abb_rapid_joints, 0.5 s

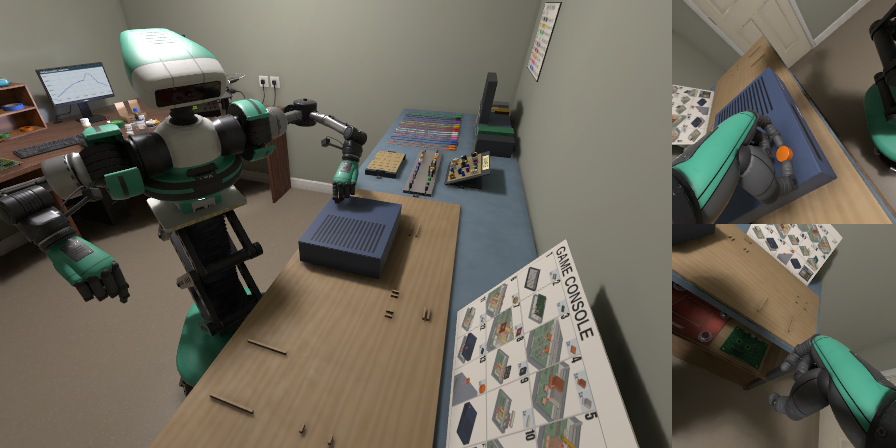R joints 136 104 -112 132 90 -69 6, 406 -318 156, -1 1 -100, 91 42 -1, 21, tips 15 22 124, 15 72 125, 6 43 74, -10 40 66, -21 40 59. L joints 107 117 -99 127 117 -66 -57, 326 365 83, 1 -1 -100, -50 87 -2, 10, tips 18 -29 106, 18 -64 108, 7 -45 65, -10 -42 57, -22 -41 52. Torso joints 204. Base. Camera 1072 -279 644, -64 53 -55, 65 76 -1
T_ROB_R: MoveAbsJ [136.3,103.7,-112.2,132.1,89.8,-68.6,5.9], vmax, fine, tool0;
T_ROB_R: g_MoveTo 21.1;
T_ROB_R: Set_thumb [15.0,21.5,124.1];
T_ROB_R: Set_index [15.2,72.0,124.9];
T_ROB_R: Set_middle [6.1,43.3,74.2];
T_ROB_R: Set_ring [-10.3,40.2,65.8];
T_ROB_R: Set_little [-21.3,39.5,59.4];
T_ROB_L: MoveAbsJ [106.6,116.6,-98.9,126.7,116.7,-65.7,-56.9], vmax, fine, tool0;
T_ROB_L: g_MoveTo 10.4;
T_ROB_L: Set_thumb [18.2,-29.0,106.5];
T_ROB_L: Set_index [18.0,-63.7,107.7];
T_ROB_L: Set_middle [6.7,-45.1,64.6];
T_ROB_L: Set_ring [-10.2,-42.3,57.4];
T_ROB_L: Set_little [-21.7,-41.3,52.2];
Set_torso [203.6];
Set_base [0.0,0.0,0.0];

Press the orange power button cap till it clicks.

T_ROB_R: MoveAbsJ [136.2,103.7,-112.3,132.1,89.8,-68.6,5.9], vmax, fine, tool0;
T_ROB_R: g_MoveTo 21.2;
T_ROB_R: Set_thumb [14.8,21.7,124.2];
T_ROB_R: Set_index [15.1,71.6,124.8];
T_ROB_R: Set_middle [6.0,43.6,73.8];
T_ROB_R: Set_ring [-10.4,40.9,65.0];
T_ROB_R: Set_little [-21.0,39.6,59.4];
T_ROB_L: MoveAbsJ [106.8,115.1,-97.0,127.4,116.9,-66.2,-54.0], vmax, fine, tool0;
T_ROB_L: g_MoveTo 17.1;
T_ROB_L: Set_thumb [17.2,-24.5,106.5];
T_ROB_L: Set_index [17.0,-69.1,107.7];
T_ROB_L: Set_middle [6.7,-44.1,71.8];
T_ROB_L: Set_ring [-10.2,-39.0,61.6];
T_ROB_L: Set_little [-20.8,-38.3,55.4];
Set_base [0.0,0.2,0.0];
